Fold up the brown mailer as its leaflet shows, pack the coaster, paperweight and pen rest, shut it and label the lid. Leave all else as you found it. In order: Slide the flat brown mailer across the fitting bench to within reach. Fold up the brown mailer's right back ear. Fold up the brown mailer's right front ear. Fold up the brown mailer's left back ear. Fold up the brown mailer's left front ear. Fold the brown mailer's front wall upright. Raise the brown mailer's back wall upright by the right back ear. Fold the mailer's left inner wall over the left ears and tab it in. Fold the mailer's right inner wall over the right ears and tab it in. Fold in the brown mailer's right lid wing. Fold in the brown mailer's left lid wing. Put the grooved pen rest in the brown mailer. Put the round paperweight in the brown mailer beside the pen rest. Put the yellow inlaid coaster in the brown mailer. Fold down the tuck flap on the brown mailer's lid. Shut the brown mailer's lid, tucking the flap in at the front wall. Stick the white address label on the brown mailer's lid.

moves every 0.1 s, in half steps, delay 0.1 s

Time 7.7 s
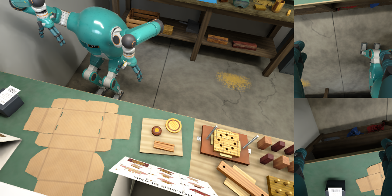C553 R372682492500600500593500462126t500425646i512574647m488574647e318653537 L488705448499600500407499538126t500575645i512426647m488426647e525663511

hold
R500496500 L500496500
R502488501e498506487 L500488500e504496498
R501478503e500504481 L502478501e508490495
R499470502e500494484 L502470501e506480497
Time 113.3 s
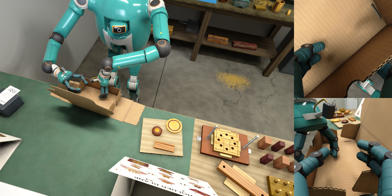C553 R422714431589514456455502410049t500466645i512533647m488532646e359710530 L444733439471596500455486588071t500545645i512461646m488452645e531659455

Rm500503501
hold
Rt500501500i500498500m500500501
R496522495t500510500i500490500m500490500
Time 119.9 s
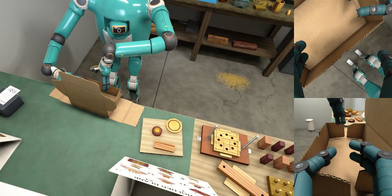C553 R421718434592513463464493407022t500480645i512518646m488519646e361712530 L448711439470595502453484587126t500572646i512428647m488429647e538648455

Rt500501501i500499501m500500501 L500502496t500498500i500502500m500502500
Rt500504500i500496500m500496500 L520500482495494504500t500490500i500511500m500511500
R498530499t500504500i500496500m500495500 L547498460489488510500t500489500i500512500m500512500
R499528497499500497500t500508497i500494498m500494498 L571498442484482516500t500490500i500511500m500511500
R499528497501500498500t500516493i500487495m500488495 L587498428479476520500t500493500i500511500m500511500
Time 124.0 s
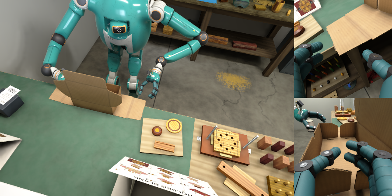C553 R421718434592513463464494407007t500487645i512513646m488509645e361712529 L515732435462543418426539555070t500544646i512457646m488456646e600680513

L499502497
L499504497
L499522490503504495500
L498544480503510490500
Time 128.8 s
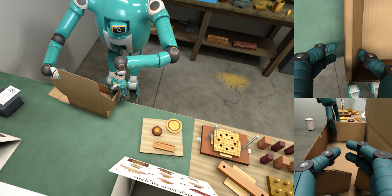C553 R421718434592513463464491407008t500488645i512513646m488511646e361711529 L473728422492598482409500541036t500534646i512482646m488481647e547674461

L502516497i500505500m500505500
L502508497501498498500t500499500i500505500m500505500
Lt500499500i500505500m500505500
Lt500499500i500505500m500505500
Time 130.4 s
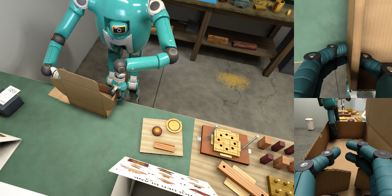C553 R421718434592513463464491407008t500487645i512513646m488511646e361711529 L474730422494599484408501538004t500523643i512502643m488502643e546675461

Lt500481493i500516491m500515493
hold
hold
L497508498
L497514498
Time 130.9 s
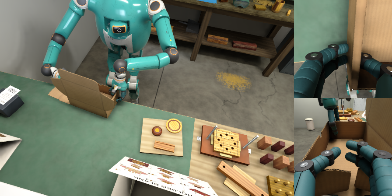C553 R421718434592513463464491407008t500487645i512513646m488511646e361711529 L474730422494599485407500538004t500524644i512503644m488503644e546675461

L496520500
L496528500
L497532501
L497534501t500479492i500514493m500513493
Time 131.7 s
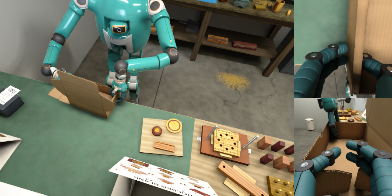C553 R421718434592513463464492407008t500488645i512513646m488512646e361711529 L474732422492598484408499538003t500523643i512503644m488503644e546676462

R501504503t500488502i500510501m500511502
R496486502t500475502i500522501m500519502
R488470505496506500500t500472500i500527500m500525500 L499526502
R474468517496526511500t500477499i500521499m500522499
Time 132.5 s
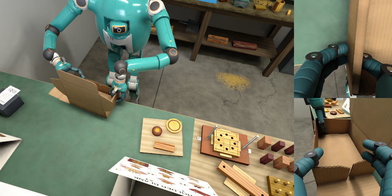C553 R411711440573525437439482423069t500456646i512542647m488542647e348706546 L474732422492598484408499538003t500523643i512503644m488503644e546676461

R471494525500534516500
R473502526501532514500e503512550
R470506524498534515500e544562556
R465510524500536516500e568582554
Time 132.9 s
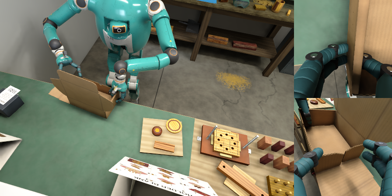C553 R405710446551532420424473440070t500456645i512543647m488543647e343701558 L474732422492598484408499538003t500523643i512503644m488503644e546676461

R456526535504540516500e579578563
R446554549508546514500
R442568559509548512500
R444572560510546511500
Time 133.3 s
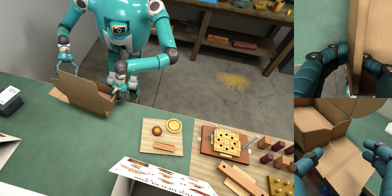C553 R394718455520539410413466466070t500456645i512543647m488543647e359717573 L474732422492598484408499538003t500523643i512503644m488503644e546676461

R453566549510538511500
R464552537508528510500
R478534522504516505500
R491514507502506501500
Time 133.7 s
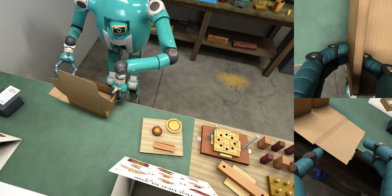C553 R384730466494545411409461486070t500456645i512543647m488543647e377724588 L474732422492598484408499538003t500523643i512503644m488503644e546676461

hold
hold
hold
hold
L499502497500500500500
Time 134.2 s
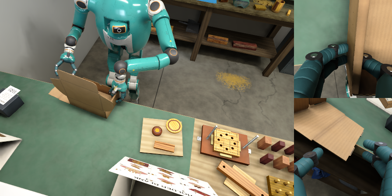C553 R383731466493545411409461487070t500456645i512543647m488543647e379725589 L474732422492598484408499538003t500523643i512503644m488503644e546676461

hold
hold
hold
hold
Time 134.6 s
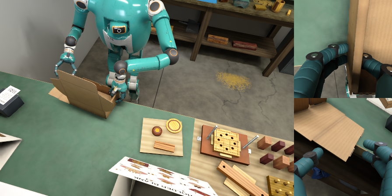C553 R383731466493545411409461487070t500456645i512543647m488543647e379725589 L474731421492598484408499538004t500524644i512503644m488503644e546676461

Lt500482494i500513493m500512493
Lt500492498i500505497m500505497
Lt500501500i500499500m500499500
Lt500502500i500498500m500498500
Lt500503500i500497500m500497500
Lt500503500i500496500m500496500
Lt500512501i500481501m500481501
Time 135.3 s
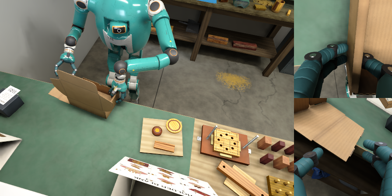C553 R383731466493545411409461487070t500456645i512543647m488543647e379725589 L474732421492598484408499538009t500526644i512501645m488501644e546676461

Lt500512501i500477502m500480502
Lt500507501i500479502m500479502
Lt500500501i500487501m500486501
Lt500496500
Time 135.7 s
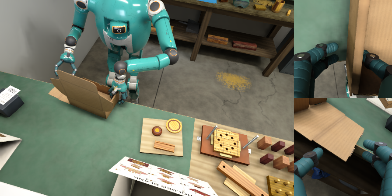C553 R383731466493545411409461487070t500456645i512543647m488543647e379725589 L474732421492598484408499538039t500537645i512481646m488482646e546676461

L501502503501500498500t500494500i500497500
L500504504502500497500t500493500
L500492504t500493500
L501474503
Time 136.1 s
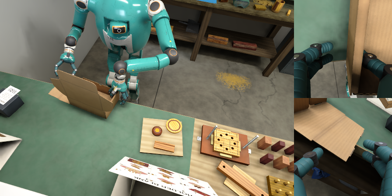C553 R383731466493545411409461487070t500456645i512543647m488543647e379725589 L474732422494599485408500538040t500532645i512475647m488474646e546676461

L500442500
L498416499
L485420503494512503500
L468446507484528507500
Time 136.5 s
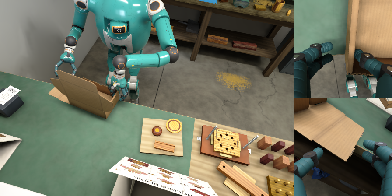C553 R383731466493545411409461487070t500456645i512543647m488543647e379725589 L474720422494599485408500538036t500527645i512475647m488474646e546671460

L454476510478542510500
L443496510474552513500e507506504
L440510511470556515500e510514506
L444512509470556515500e514520508
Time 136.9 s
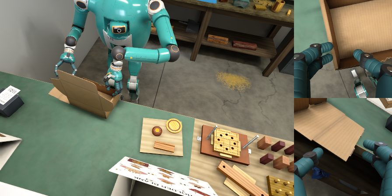C553 R383731466493545411409461487070t500456645i512543647m488543647e379725589 L464713423480595474423502564036t500527645i512475647m488474646e546669459

L447530504477550512500e502528508
R500500500 L446546496483542509500
L454572487492532502500
L464588479499524497500
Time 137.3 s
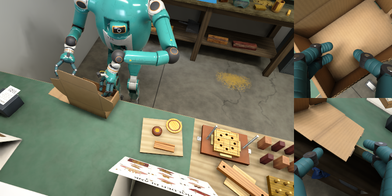C553 R383731466493545411409461487070t500456645i512543647m488543647e379725589 L451719424461587469452509587036t500527645i512475647m488474646e546675461

L478572482
L491544492500504500500
L498528499
L502526501
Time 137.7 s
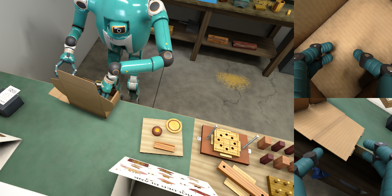C553 R383731466493546411409461487070t500456645i512543647m488543647e379725589 L445734421458587474462510592036t500527645i512475647m488474646e540681462

L503524499
L503530499t500501501
L504532500m500501501
Lt500502501
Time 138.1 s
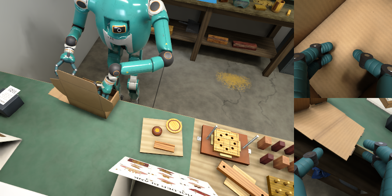C553 R383731466493545411409461487070t500456645i512543647m488543647e379724590 L445735421457586473462510592035t500526645i512475647m488473646e540683463

hold
Lt500503502
R499500497
R500520496501500503500 Lm500502502
R499544495501500505500
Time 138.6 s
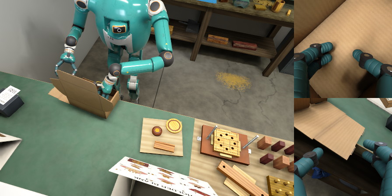C553 R383732467493545411409461487070t500456645i512543647m488543647e379724590 L445735421457586473462510592035t500526645i512475647m488473646e540683463

R488536470499500506500 L504534500t500504502m500503502
R477510440497502505500
R478472443498504487500
R489440468503506467500 Lt500504502m500502501
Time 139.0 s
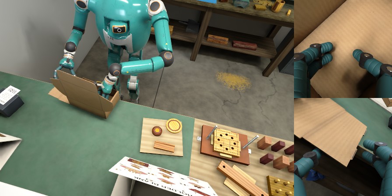C553 R381737459491544411410458488070t500456645i512543647m488543647e381727585 L445735421457586472462511592035t500526645i512475647m488474647e540683463

R505424480504504465500e467498450
R518424478506498474500 Lt500504502
R530432473507494481500
R537440468505492487500 Lt500505502
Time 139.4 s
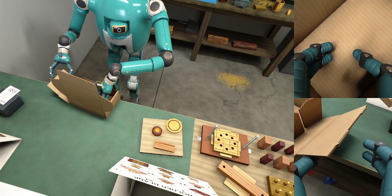C553 R383721454501549413403480488070t500455645i512543647m488543647e374726573 L445735421457586472462511592035t500526645i512475647m488474647e540683463

R546448465510492492500t500501501
R555456463515492495500
R558466460515496497500 Lm500502500
R560476457515500497500
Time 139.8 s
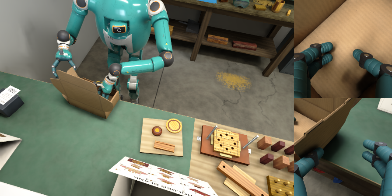C553 R394710447509555417403487481069t500457646i512543647m488543647e371725553 L445735421457586473462510592035t500526646i512475647m488474647e540683462

R562488453517506498500t500499500 Lt500506501
R563500451519514500500e542484397
R552508454519522500500t500498499 Lm500503500e496504500
R537516461518528501500t500494500 Lt500506502
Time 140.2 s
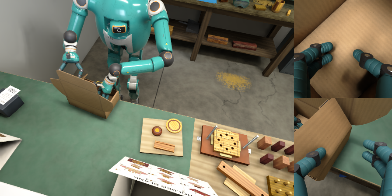C553 R407708439504566425401490486065t500461646i512543647m488543647e378723531 L445735421457586473462510592035t500527645i512475647m488474646e540683462

R518516473512522500500t500493500
Rt500494500
Rt500495500 Lm500502501
Rt500495500
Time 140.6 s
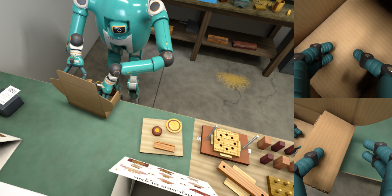C553 R411710435495571429400491497069t500457645i512543647m488543647e385721521 L445735420457586473462510592035t500527645i512475647m488474646e541682462

R499504497502500501500t500500501i500498500m500498500
R500506496504502500500t500504500i500495500m500495500
R500510496507506500500 Lt500506503
R499512495507508500500t500505500i500495500m500495500
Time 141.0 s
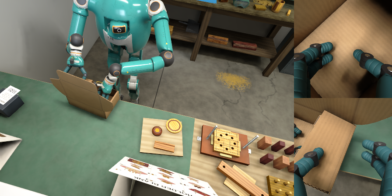C553 R411710435495572431400491498066t500457646i512540647m488540647e386721520 L445735420457586473462510592036t500527645i512475647m488474646e541682462

R497514494510510499500t500505500i500495500m500495500
R497516494512510500500t500505500i500495500m500495500
R498516496512510500500t500505500i500495500m500495500 Lt500507502
R498516496513510498500t500505500i500495500m500495500
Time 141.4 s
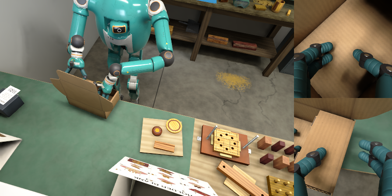C553 R411713435490577437400492505056t500462645i512535647m488535647e388720518 L445735421456586473462510592035t500526646i512475647m488474647e541682462

R497516494513510498500t500505500i500495500m500495500
R497516494510512499500t500505500i500495500m500495500
R497518494510512499500t500505500i500495500m500494500 Lt500507502
R497522494514512496500t500505500i500495500m500494500
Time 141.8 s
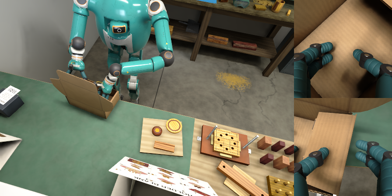C553 R411716435487582444401493512046t500467645i512529647m488529647e391719515 L445735421456586473462510592035t500527646i512475647m488474647e541682462

R495530492516516493500t500505500i500495500m500494500
R493534491517518491500t500505500i500495500m500494500 Lt500508501
R493534491517518494500t500505500i500495500m500494500
R493532491515516495500t500499500i500494500m500494500
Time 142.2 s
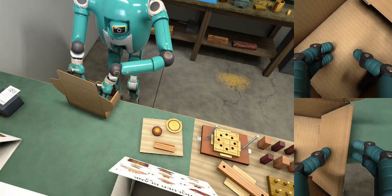C553 R411721434486589456403497523036t500470645i512524647m488523647e395718512 L445735420456586473462510592036t500527645i512475647m488474647e541682462

R493528491511514493500t500499500i500495500m500494500 Lt500507502
R493526496510512494500i500494500m500494500
R493526496509510496500i500494500m500494500 Lm500500501
R496522495506508497500t500501500i500494500m500494500
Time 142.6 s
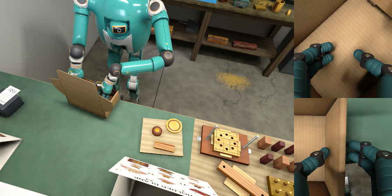C553 R410726433487593465405498532031t500468645i512517647m488516647e398717510 L445735420457586473462510592036t500528645i512475647m488475646e541682462

R496516495505508496500t500501500i500494500m500494500 Lt500506502
Ri500494500m500494500
Rt500501500i500494500m500494500 Lm500500501
Ri500494500m500494500
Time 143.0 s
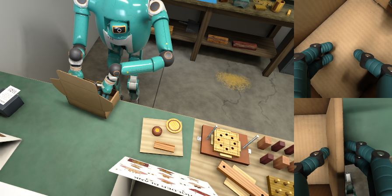C553 R410729433487594468407500536025t500468646i512511647m488509647e399717510 L445735420457586473462510592036t500527645i512475647m488475646e541682462

Rt500501500i500494500m500498500
Rt500509498i500495497m500494497 Lt500506502m500499501
Rt500520495i500489494m500487493
R499502497t500528490i500483490m500481489 Lt500505503
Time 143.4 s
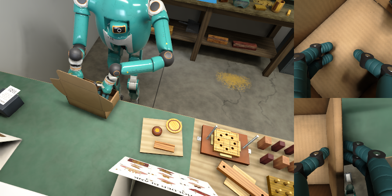C553 R409729433487594468407499536021t500469645i512507647m488506647e399717510 L445735420457586473462510592036t500527645i512475647m488474646e541682462

R499500497
Rt500526491i500481491m500480490
R500498496i500481491m500480490 Lt500506502
Rt500515494i500481491m500480490
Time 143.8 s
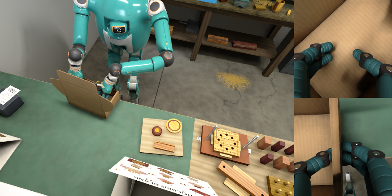C553 R409729433487594469407499537004t500482642i512503645m488502645e399717510 L445735421457586473463510592035t500526646i512475647m488473647e541682462

R505496496m500480490
Rt500515494
Lt500507502
hold
Lm500501501
hold
R506502494 Lt500507501
R506508494
R506516494e495502504
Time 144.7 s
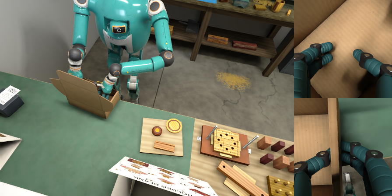C553 R408729433486594469407499537003t500481643i512502645m488501646e399717510 L445735420457586473462510592035t500527645i512475647m488474647e541682462

R506524494
R505528496
R506532497t500518493i500484492m500483491
R508532495
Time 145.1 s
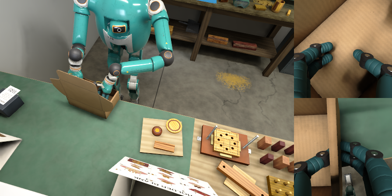C553 R408730433486593467407500537003t500481643i512501645m488501645e398717511 L445735421457586472462511592035t500527645i512475647m488474647e540682462

hold
hold
R501522482503496499500 L501532491505496496500
R494520466503492499500 L495530481505494496500
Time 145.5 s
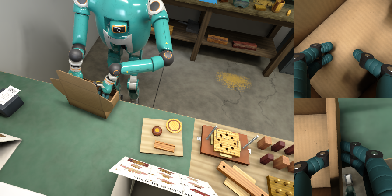C553 R408731433487593467407500537003t500481643i512501645m488501645e398718512 L445735420457586472462511592035t500527645i512475647m488474647e540682462

R488518453503490499500 L492528470502490497500t500506502
R485516447503490499500 L488528465502488497500
R484516444503488499500 L487528462504488498500m500499501
R482516443503488499500 L487528462501488498500
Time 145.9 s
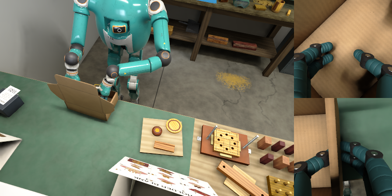C553 R406731424489594467405500530003t500481643i512501645m488501645e397714507 L444735414460587470456511589036t500528645i512475647m488475646e536681461

R483516446503488499500 L487530462501488498500t500504502m500498501
R485516447502490501500 L489532463501488498500
R487516455502492501500 L492534470502490497500t500503502m500497501
R490516466501492498500 L495536476502492497500
